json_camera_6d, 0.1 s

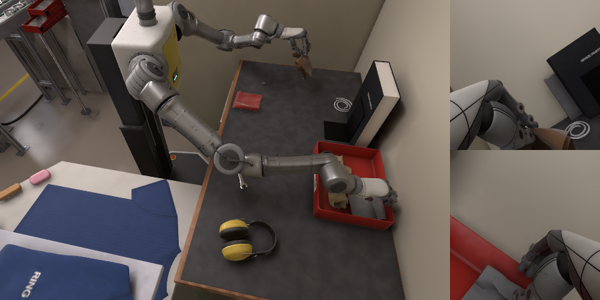R 539 168 917, 48 55 69, 87 -20 -45, 27, tips 15 29 134, 25 72 136, 7 72 136, -11 74 131. L 379 -462 1232, 56 63 54, -80 25 54, 0, tips 17 -41 135, 29 -52 135, 7 -55 136, -11 -51 132. Base. Camera 1820, -1 -62 -78
{"right": {"position": [0.539, 0.168, 0.917], "rotation": [0.112, -0.811, 0.575, 0.873, -0.196, -0.447], "gripper": 0.027, "thumb": [0.015, 0.029, 0.134], "index": [0.025, 0.072, 0.136], "middle": [0.007, 0.072, 0.136], "ring": [-0.011, 0.074, 0.131]}, "left": {"position": [0.379, -0.462, 1.232], "rotation": [-0.207, 0.735, -0.645, -0.803, 0.249, 0.541], "gripper": 0.000, "thumb": [0.017, -0.041, 0.135], "index": [0.029, -0.052, 0.135], "middle": [0.007, -0.055, 0.136], "ring": [-0.011, -0.051, 0.132]}, "base": [0.000, 0.000, 0.000]}

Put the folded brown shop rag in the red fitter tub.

{"right": {"position": [0.540, 0.164, 0.913], "rotation": [0.112, -0.808, 0.579, 0.878, -0.192, -0.438], "gripper": 0.027, "thumb": [0.014, 0.029, 0.134], "index": [0.025, 0.072, 0.135], "middle": [0.007, 0.072, 0.136], "ring": [-0.011, 0.074, 0.131]}, "left": {"position": [0.379, -0.462, 1.231], "rotation": [-0.207, 0.735, -0.645, -0.803, 0.249, 0.541], "gripper": 0.000, "thumb": [0.021, -0.071, 0.122], "index": [0.021, -0.038, 0.129], "middle": [0.006, -0.046, 0.131], "ring": [-0.011, -0.051, 0.132]}, "base": [0.000, 0.000, 0.000]}
